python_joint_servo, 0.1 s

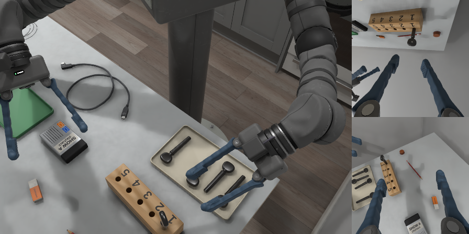R joints -45 43 71 141 -131 89 -23, 343 -507 246, 75 1 -66, 3 -100 2, 124. L joints 56 -7 -47 68 -125 80 114, 553 -268 195, -7 -85 -53, 100 -7 -2, 56. Camera 760 -433 795, -52 26 -81, 44 90 1
right.servo_j([-0.780, 0.752, 1.237, 2.465, -2.288, 1.555, -0.396])
right.gripper.move(0.124)
left.servo_j([0.981, -0.115, -0.827, 1.182, -2.188, 1.397, 1.982])
left.gripper.move(0.056)

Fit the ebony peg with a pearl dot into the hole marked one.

right.servo_j([-0.780, 0.752, 1.237, 2.465, -2.289, 1.555, -0.395])
left.servo_j([0.985, -0.114, -0.825, 1.178, -2.181, 1.402, 1.975])
